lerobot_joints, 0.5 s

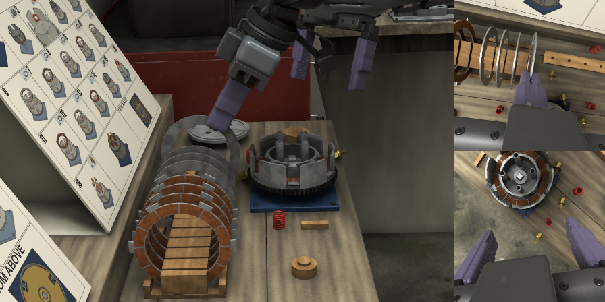R joints -13 -6 3 103 -45 -74 -10, 384 -128 152, 22 26 -94, 77 -64 0, 94. L joints 19 3 -50 72 15 -62 37, 537 8 140, 50 0 -86, 0 -100 0, 1. Torso joints 786. Base. Camera 472 873 468, 6 -92 -40, -100 -5 -5
{"right_j1.pos": -12.8, "right_j2.pos": -6.1, "right_j3.pos": 3.4, "right_j4.pos": 103.3, "right_j5.pos": -44.8, "right_j6.pos": -74.0, "right_j7.pos": -10.4, "right_grip.pos": 100, "left_j1.pos": 18.6, "left_j2.pos": 3.1, "left_j3.pos": -50.0, "left_j4.pos": 72.1, "left_j5.pos": 14.7, "left_j6.pos": -61.6, "left_j7.pos": 36.8, "left_grip.pos": 1, "t1.pos": 786.0, "forward.pos": 0.0, "left.pos": 0.0, "turn_left.pos": 0.0}

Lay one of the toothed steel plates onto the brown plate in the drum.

{"right_j1.pos": -12.8, "right_j2.pos": -6.0, "right_j3.pos": 3.3, "right_j4.pos": 103.3, "right_j5.pos": -44.7, "right_j6.pos": -74.0, "right_j7.pos": -10.4, "right_grip.pos": 100, "left_j1.pos": 12.8, "left_j2.pos": 11.7, "left_j3.pos": -56.1, "left_j4.pos": 95.1, "left_j5.pos": 23.7, "left_j6.pos": -71.5, "left_j7.pos": 37.3, "left_grip.pos": 0, "t1.pos": 785.9, "forward.pos": 0.0, "left.pos": 0.0, "turn_left.pos": 0.0}
